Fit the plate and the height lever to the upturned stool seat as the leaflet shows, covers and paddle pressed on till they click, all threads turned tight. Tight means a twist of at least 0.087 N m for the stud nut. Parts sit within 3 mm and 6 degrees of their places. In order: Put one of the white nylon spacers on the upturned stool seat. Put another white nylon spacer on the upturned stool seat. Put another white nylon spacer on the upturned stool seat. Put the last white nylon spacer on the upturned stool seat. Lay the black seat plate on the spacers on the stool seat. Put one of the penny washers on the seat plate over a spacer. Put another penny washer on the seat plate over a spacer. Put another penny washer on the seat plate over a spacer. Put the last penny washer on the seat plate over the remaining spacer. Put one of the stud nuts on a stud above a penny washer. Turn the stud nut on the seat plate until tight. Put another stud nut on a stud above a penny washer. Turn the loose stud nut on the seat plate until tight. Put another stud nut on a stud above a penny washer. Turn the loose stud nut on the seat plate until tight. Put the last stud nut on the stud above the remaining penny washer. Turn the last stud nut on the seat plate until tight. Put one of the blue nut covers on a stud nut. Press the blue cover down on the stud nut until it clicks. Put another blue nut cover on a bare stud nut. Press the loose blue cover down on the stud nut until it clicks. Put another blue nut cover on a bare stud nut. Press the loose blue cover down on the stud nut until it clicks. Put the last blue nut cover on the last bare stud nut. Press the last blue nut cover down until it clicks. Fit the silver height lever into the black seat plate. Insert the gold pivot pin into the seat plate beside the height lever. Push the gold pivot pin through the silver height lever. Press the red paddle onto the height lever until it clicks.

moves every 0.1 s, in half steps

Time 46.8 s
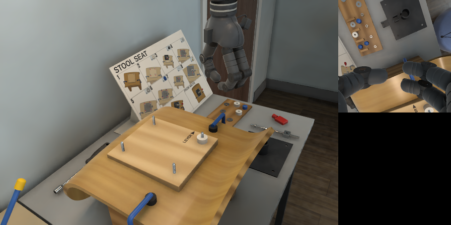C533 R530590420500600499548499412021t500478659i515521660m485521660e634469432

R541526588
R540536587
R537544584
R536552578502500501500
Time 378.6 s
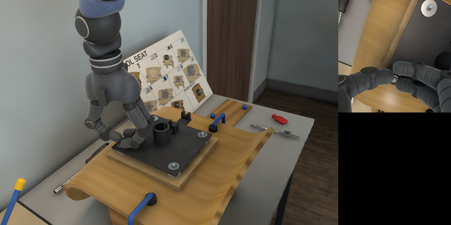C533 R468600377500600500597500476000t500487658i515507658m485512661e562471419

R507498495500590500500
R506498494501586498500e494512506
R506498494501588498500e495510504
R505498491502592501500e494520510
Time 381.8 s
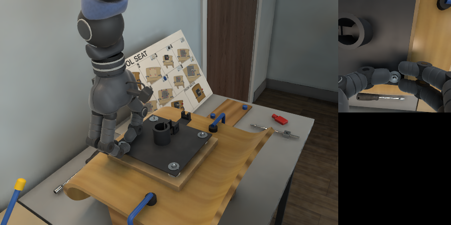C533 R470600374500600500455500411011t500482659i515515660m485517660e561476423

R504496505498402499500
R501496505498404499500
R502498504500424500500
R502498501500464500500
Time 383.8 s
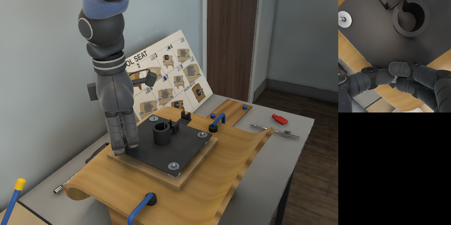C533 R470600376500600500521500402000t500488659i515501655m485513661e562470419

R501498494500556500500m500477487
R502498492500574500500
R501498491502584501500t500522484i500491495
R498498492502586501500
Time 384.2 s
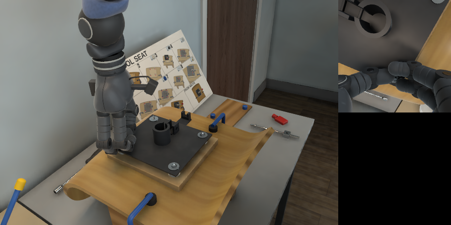C533 R470600375500600499479499402000t500488659i515500655m485513661e562475422

R498498492500586500500
R497498494500586500500t500523483i500491494m500476486
R497498494500586500500
R496498495502588501500
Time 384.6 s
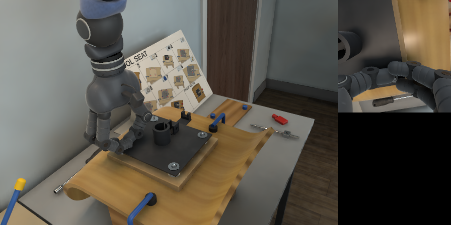C533 R469600374500600500419500441000t500489660i515499656m485513662e561480425

R496498495502588501500
R495498497500588500500
R495498497500568500500
R498498499500534500500
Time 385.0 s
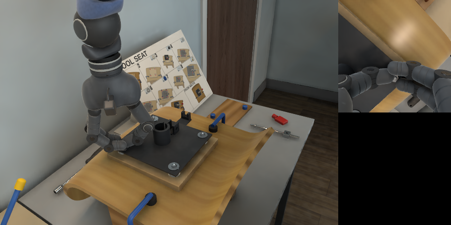C533 R469600373500600500400500496000t500488660i515499656m485513662e559483427

R499498497
Rt500524482i500490493m500475485
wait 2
Rt500513491i500495496m500487493
Rt500500499i500500499m500499500
Rt500498500i500502500m500501500
Rt500497500i500503500m500503500
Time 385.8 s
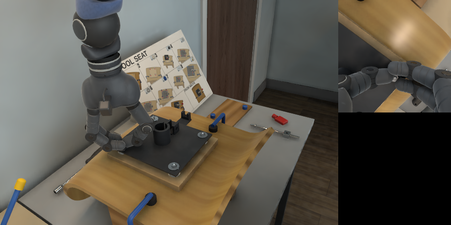C533 R468600373500600500400500500000t500487660i515500656m485512661e559484427

Rt500496500i500504500m500505500
Rt500493500i500512501m500509500
Rt500495499i500513502
Ri500510503m500506499
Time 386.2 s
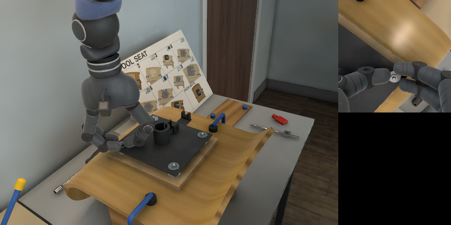C533 R468600373500600500400500500011t500481659i515510657m485519661e559484427

Rt500500499i500506502m500500499
Rt500501500i500503502m500496500
Rm500495500
R501494498t500501500
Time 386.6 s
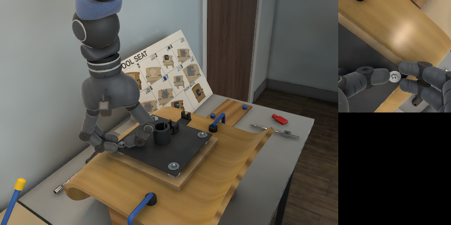C533 R468600373500600500400500500012t500482659i515515660m485518661e559484427

R501492498
R504492498
R504490498e503490495
R503488499e504480489
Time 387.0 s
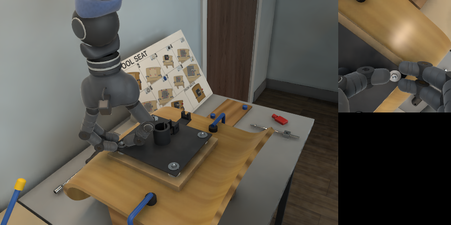C533 R468599373500600500400500500011t500482659i515516660m485516660e559482426

R503486499e503482490
hold
hold
hold
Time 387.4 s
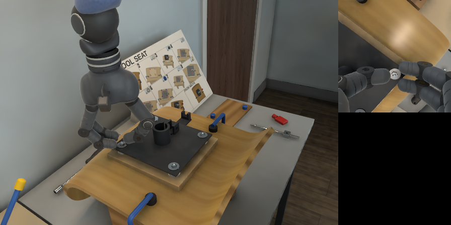C533 R468598373500600500400500500011t500482659i515516660m485516660e560480425

hold
hold
hold
hold
R505480503i500501500
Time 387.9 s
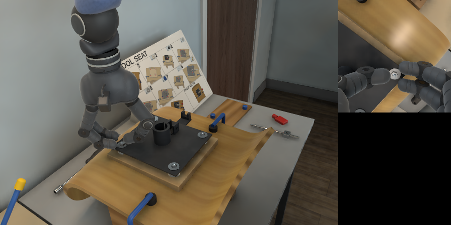C533 R468598373500600500400500500011t500482659i515516660m485516660e560480425

R506462510500496500500
R511454529500478500500e533458487
R517456554500458500500e546446485
R522460575500444500500e554462499
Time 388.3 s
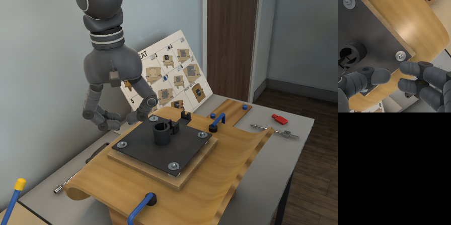C533 R470590380500600500401500484012t500482659i515516660m485516660e567472423

R525466586500438500500e552480509
R524470590500436500500e549482507
R523468592500436500500e546478501
R524468590502436501500
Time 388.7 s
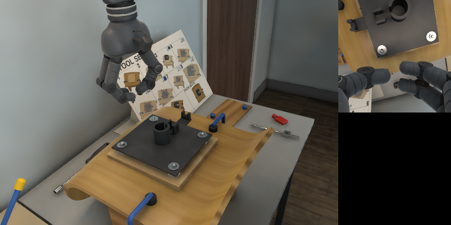C533 R475583402500600498423499436012t500482659i515516660m485516660e580467424

R527468589503436499500
R529470590503436499500e532486500
R529476590502436501500
R533488591500434500500
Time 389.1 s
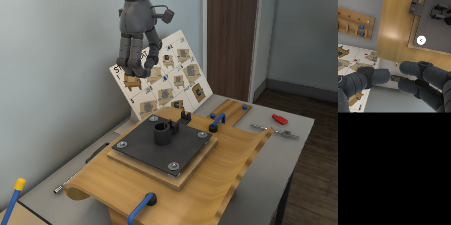C533 R481578422499600499461498408012t500482659i515516660m485516660e590463424

R540498587503436499500
R546516580503436499500
R551534568502436501500
R552554553502436501500
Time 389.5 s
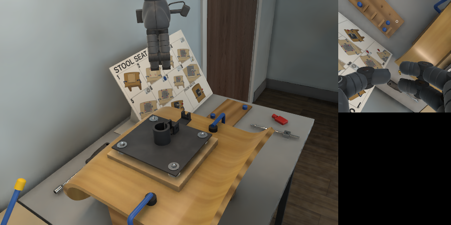C533 R490582437500600499503499400012t500482659i515516660m485516660e597460424

R553568537502436501500e511508509
R552578518500436500500
R549582503500436500500
R547584495502436501500
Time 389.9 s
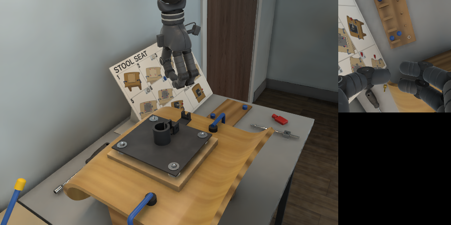C533 R501602442500600499554499416012t500482659i515516660m485516660e600462426

R544586491502436501500
R544584488500436500500
R542586487500436500500
R542586487499436502500
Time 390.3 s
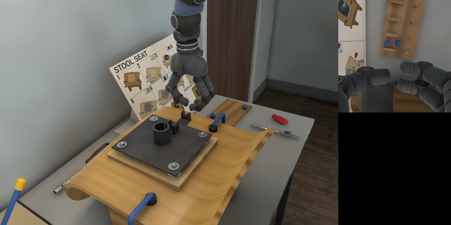C533 R510621440501600500587499450012t500482659i515516660m485516660e598465428

R542586487499438502500
R539578488500442500500
R533568491502448501500e469524510
R523556492502464501500e472524512
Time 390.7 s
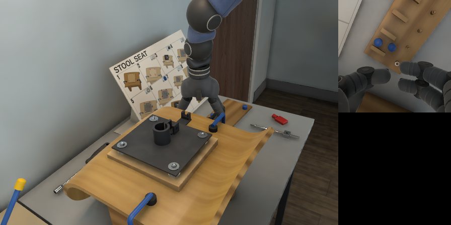C533 R517638438501600500599499489012t500482659i515516660m485516660e593469430

R514542496499480502500e479528516
R508520498
R503504499
hold
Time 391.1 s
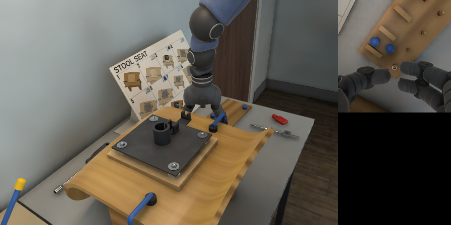C533 R518643438500600500600500495012t500482659i515516660m485516660e591472432

hold
hold
R503514499
R503530499502502501500
R503536499502504501500
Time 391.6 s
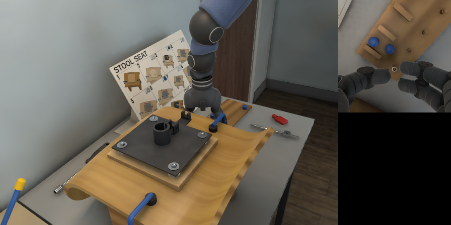C533 R518645438500600500600500494012t500482659i515516660m485516660e590474433

R503532499
R503526499
R503518499
hold
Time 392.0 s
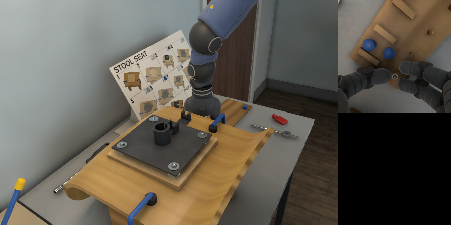C533 R518653438500600500600500493012t500482659i515516660m485516660e588479436

hold
hold
R503498499t500505500i500495500m500495500
hold
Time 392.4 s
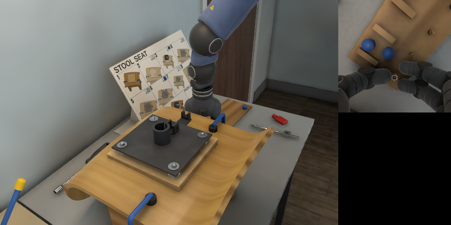C533 R518653438500600500600500493007t500485659i515514660m485514660e588479436

Ri500495500m500495500
Rt500504500i500495500m500495500
Rt500499500i500495500m500499500
Rt500500499i500500499m500498498
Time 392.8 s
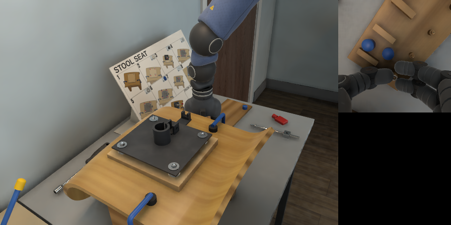C533 R518653438500600500600500493001t500486659i515508660m485512661e588479436

Rt500502497i500500498m500497497
Rt500503498
R501490498t500504498i500499499m500496498
R500476500i500499500
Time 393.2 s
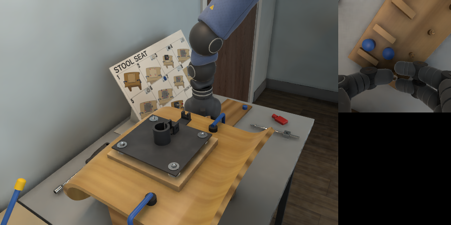C533 R518652438500600500600500493001t500487658i515509658m485512661e588479436

R496460502500494500500
R492448507500482500500
R482436515500468500500
R475424523500456500500
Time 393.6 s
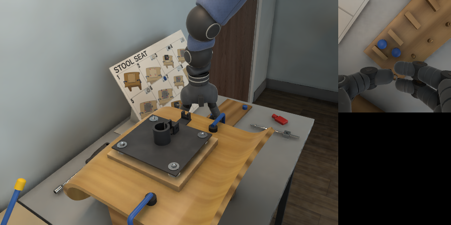C533 R515641441500600500600500510001t500487658i515508659m485512661e590472431

R470416529500450500500
R464410530500444500500
R461406531500442500500
R462406529498442499500
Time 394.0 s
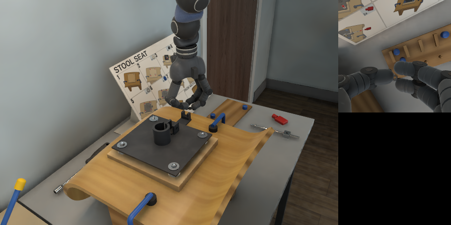C533 R508624447500600501589500545001t500487658i515508659m485512661e588460422

R462406522498442499500
R461404512500440500500e485466462
R458408489500440500500e505486487
R458418464499442502500e519506511
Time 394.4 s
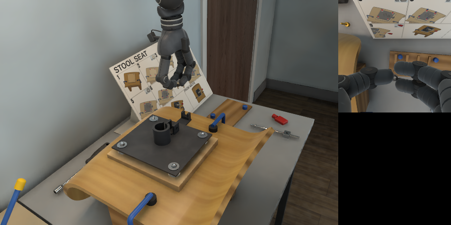C533 R498602448500600500557500582001t500487658i515508659m485512661e587452413

R465436441499442502500e519518523
R471454419500442500500e509518521
R477474404500442500500e498520520
R481488397498442499500e484510507
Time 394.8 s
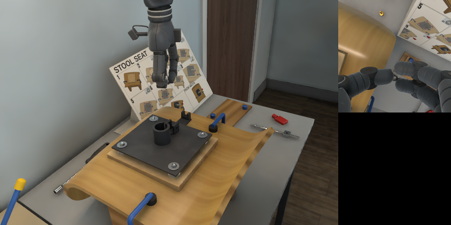C533 R491594430499600501517500599001t500487658i515508659m485512661e592454416

R485496397498442499500e472496489
R487498398498442499500e469492482
R489498406498448499500e478514506
R490500421499456502500e481520512
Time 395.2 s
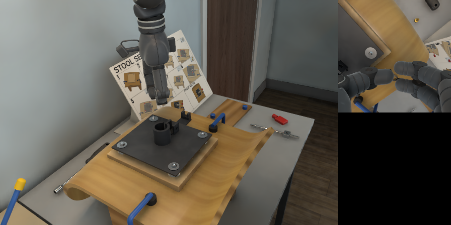C533 R488594409500600501476499597001t500487658i515508659m485512661e587452414

R493506440499466502500e478512506
R498514460498480499500
R501514475498492499500
hold
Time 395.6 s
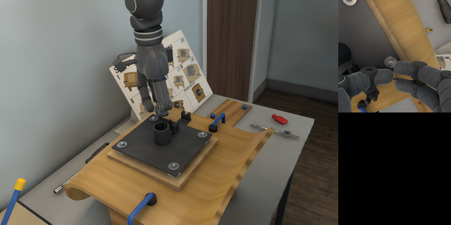C533 R487597402500600500463500593001t500487658i515508659m485512661e584454414

R502498497
R503496499499500502500
hold
hold
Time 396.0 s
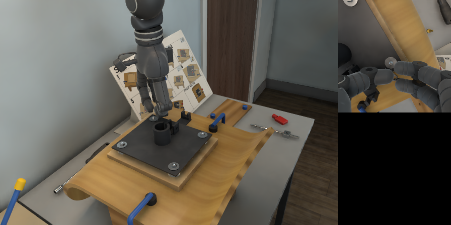C533 R487597402500600500463500593001t500487658i515508659m485512661e584454414

hold
R493498489503500502500
R484498479507500504500
R484500479507500504500
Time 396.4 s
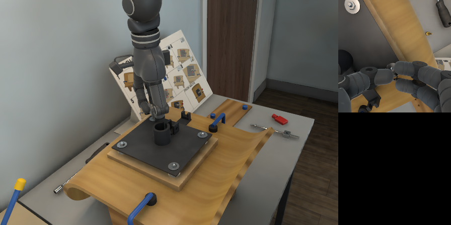C533 R484597399498600503463496593001t500487658i515508659m485512661e582453413

R488500484505500503500
R495500493
Rt500502499m500494497
hold
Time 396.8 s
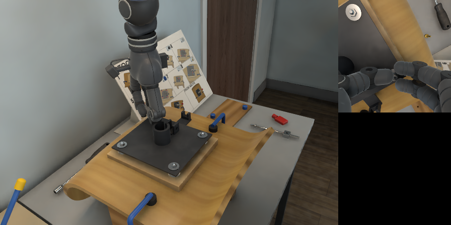C533 R483598398497600505463495593001t500487658i515508659m485512661e580453412

hold
hold
R502498497
hold
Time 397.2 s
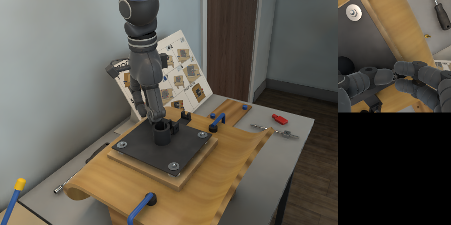C533 R483598398497600504463495593001t500486659i515508659m485512661e579453412

hold
R503498499
R503500499
hold
hold
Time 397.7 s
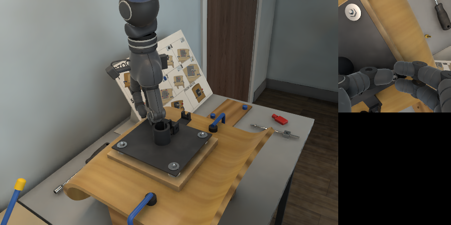C533 R483599398497600504463495593001t500487658i515508659m485512661e579454412

R504498498
hold
hold
R504498498
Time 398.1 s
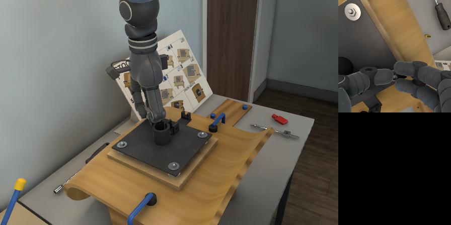C533 R483599398497600504463495593001t500487659i515508659m485512661e579454412

hold
hold
R502498497t500503499
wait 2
R503498499500524500500
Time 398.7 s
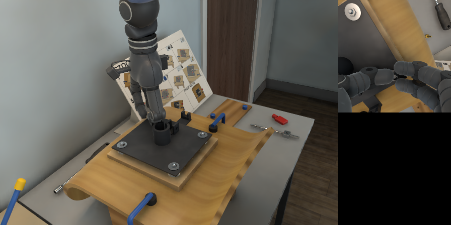C533 R483599398497600505463495593000t500487658i515508659m485512661e579454412

R502498501500550500500
R502498504498574499500
R501498505497594501500
R503498506497606501500
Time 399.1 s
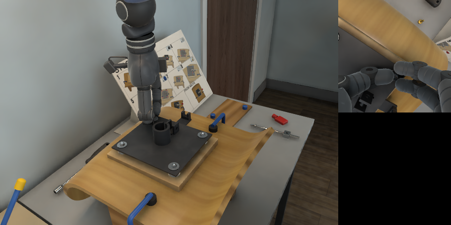C533 R483599399500600504514496599000t500487659i515508659m485512661e579458417

R506498506497606501500
R506498506497604501500
R507498504499600502500
R508498502499602502500
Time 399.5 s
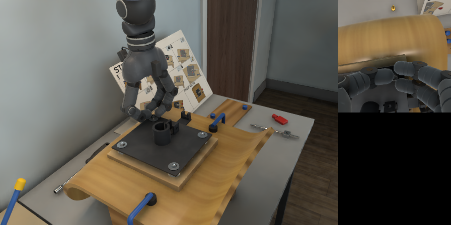C533 R483599400501600501579499561001t500487659i515508659m485512661e581467425

R509498501499600502500
R509498501502600501500
R510496499502598501500
R508496498500596500500
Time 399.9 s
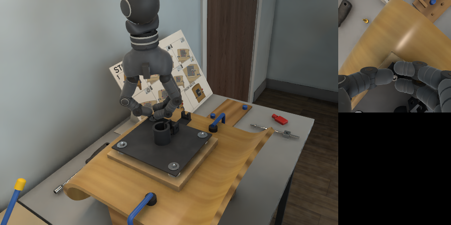C533 R485599401500600500600500492001t500487659i515508659m485512661e584474431

R508498498500596500500
R509498496503596499500e497528517
R507496495503596499500e496526514
R507496495500596500500e497530517
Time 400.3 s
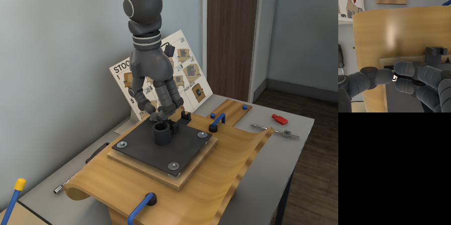C533 R486599400500600500569500428001t500487659i515508659m485512661e585480435

R506496494500596500500e499530518
R506498494500596500500
R504498493500596500500
R504498493500594500500
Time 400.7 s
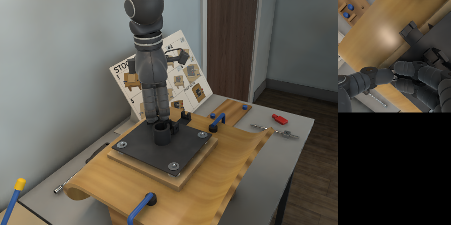C533 R486599399500600500514500401001t500487659i515508659m485512661e585486439

R502498492501592498500
R501496494501590498500e490506501
R501498494502590501500e494480487
R501496494502588501500
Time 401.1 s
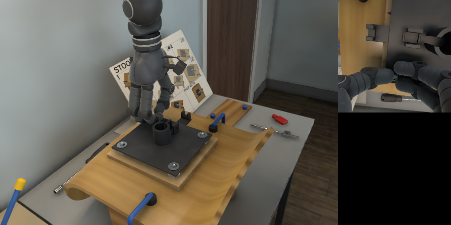C533 R486599398500600500448500415000t500487659i515508659m485512661e584487439

R499496495500588500500
R498498496500588500500
R497498498500588500500e492498498
R497498498502590501500e495478488
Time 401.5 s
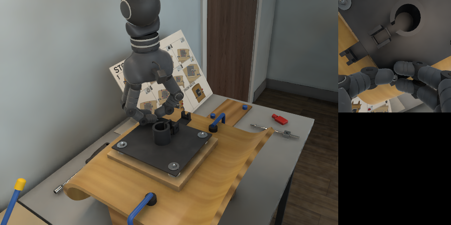C533 R485599397500600500404500472000t500487659i515508659m485512661e582488439

R498496496502594501500
R499496497500584500500e496516507
R500498500500548500500
R503498499500516500500
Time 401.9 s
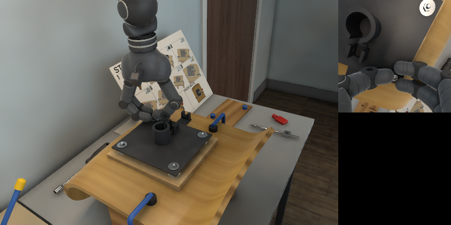C533 R484599397501600500404501527000t500487659i515508659m485512661e581488439

hold
hold
R504498498499494502500t500501499m500496498e501496498
R504498498499484502500t500501500m500499500e503474488
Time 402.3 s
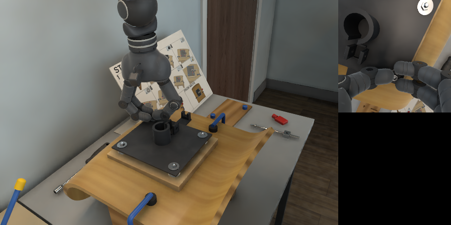C533 R484599397500600500404500527000t500487659i515508659m485512661e582487439

R506496497500466500500t500499500i500501500m500501500e502458476
R508496498500446500500t500497500i500503500m500503500
R507496500500426500500t500496500i500504500m500504500
R507496500499410502500t500496500i500504500m500504500e503476488
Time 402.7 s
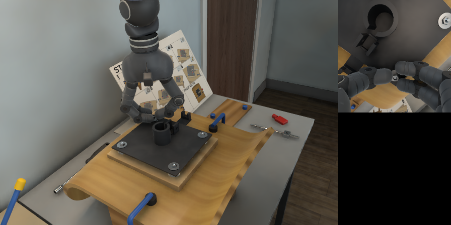C533 R485599397500600500401500490005t500485659i515510658m485515661e583480434

R508494502499404502500i500504501m500502500
R508490502500402500500i500504501m500500499
R508488502500404500500i500503501
R506486501498410499500e505488491
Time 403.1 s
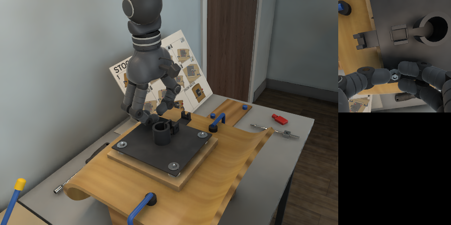C533 R486598398500600500432500426011t500482659i515515659m485516660e584473431

R505486503498414499500e504492493
R504490505500412500500e502486489
R502494504500406500500e497478485
R502496504500404500500
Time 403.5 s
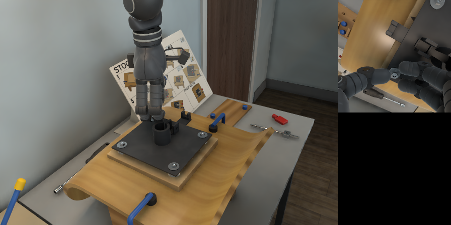C533 R486597399500600500493500400011t500482659i515515660m485516660e585469428

R501496505500404500500
R501500505499402502500e494476478
R500504504497402501500
R498506503500404500500
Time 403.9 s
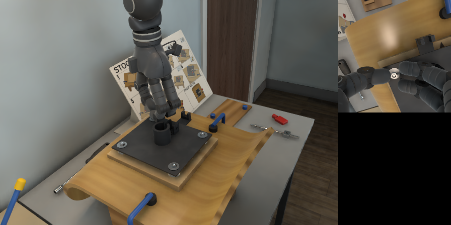C533 R486597400500600500561500421011t500482659i515515660m485516660e585463422

R498506503500404500500
R497504501499404502500
R496502500499402502500e482478471
R496500500500400500500
